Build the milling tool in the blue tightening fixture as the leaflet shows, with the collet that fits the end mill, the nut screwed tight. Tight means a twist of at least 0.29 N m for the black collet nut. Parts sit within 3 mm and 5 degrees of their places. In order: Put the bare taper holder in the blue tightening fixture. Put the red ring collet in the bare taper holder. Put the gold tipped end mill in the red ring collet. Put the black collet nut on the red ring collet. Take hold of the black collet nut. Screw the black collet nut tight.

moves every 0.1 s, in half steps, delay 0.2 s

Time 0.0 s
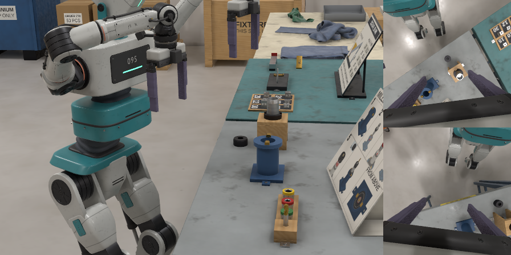C519 R477639702500600500557500582128e409584671 L537616764500600500557500582128e508565832

hold
B500500497
B500500489
B500500478
R499500498 L499500498 B500500466
B500500456
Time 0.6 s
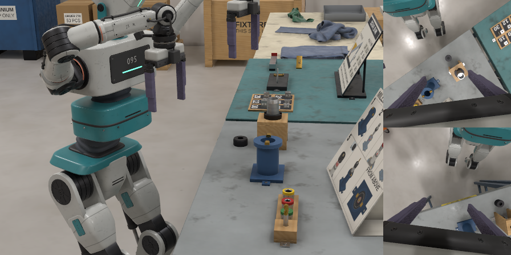C519 R475639700500600500559500581128e408584671 L537616762500600500559500581128e509565830

R497500499 L499500498 B500500447
L499500498 B500500440
B500500433
R499500498 L499500498 B500500428
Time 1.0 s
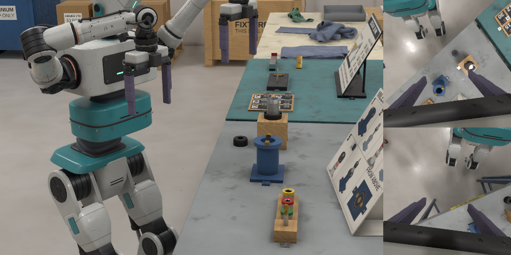C519 R461639692500600500570500572128e392585673 L531616744500600500570500572128e513565818

B500500424
B500500423
B500500423
B500500424
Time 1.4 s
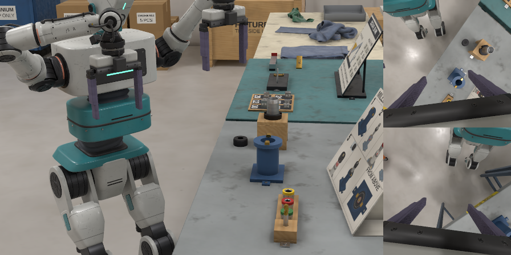C519 R438639684500600500584500554128e367585680 L518616719500600500584500555128e516565795

B500500427
B500500432
B500500438
B500500446
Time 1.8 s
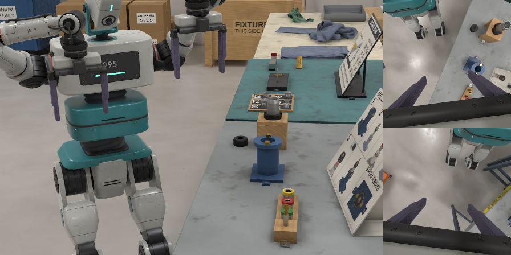C519 R413639681500600500594500534128e342585694 L498616697500600500594500534128e514565771

B500500455
R503500501 B500500465
L503500501 B500500475
B500500486
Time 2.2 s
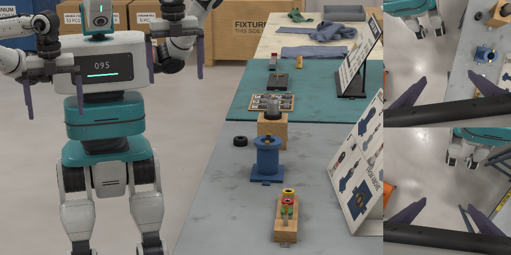C519 R395639683500600500598500519128e327585707 L483616685500600500598500519128e509565755

R502500499 L503500501 B502500496
B510500500
B521500500
B533500500
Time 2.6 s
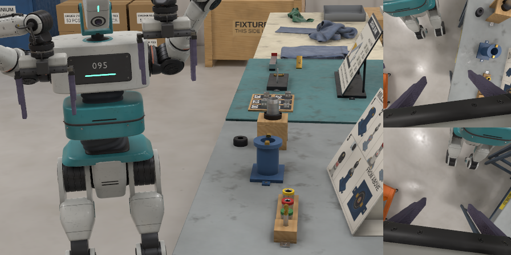C519 R392639683500600500599500515128e323585711 L479615682500600500599500516128e508565750

B543500500
B552500499
B558500499
B563500499
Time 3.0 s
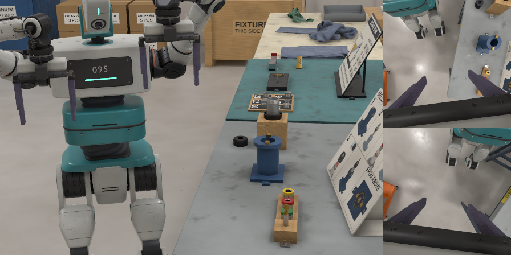C519 R394639668500600500599500515128e326585698 L482616667500600499599500516128e510565737

B565500500
L500500500 B564500500
B562500499
B558500499
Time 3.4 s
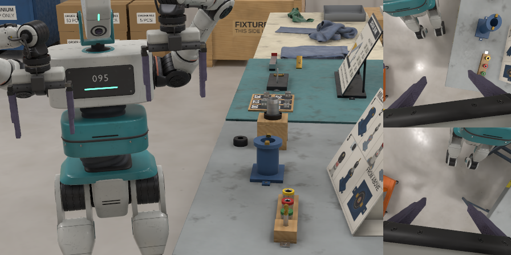C519 R399639640500600500599500515128e330585672 L486616639500600500599500515128e514565710

B551500499
B543500500
B533500500
B522500500
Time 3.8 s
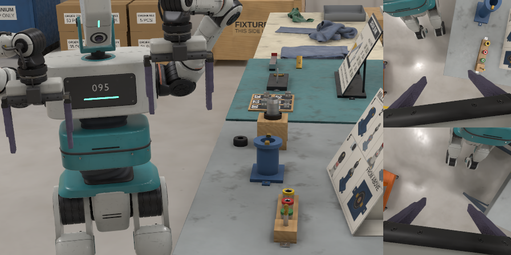C519 R402639616500600500599500515128e333585647 L489616614500600500599500515128e518565685

B510500500
B502500502
B499500508
B500500516
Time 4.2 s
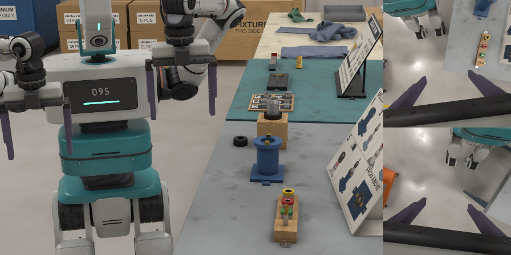C519 R403639607500600500599500515128e335585636 L491616606500600500599500515128e519565674

B500500523
R502500499 B501500530
L502500503 B501500537
R503500501 B500500544
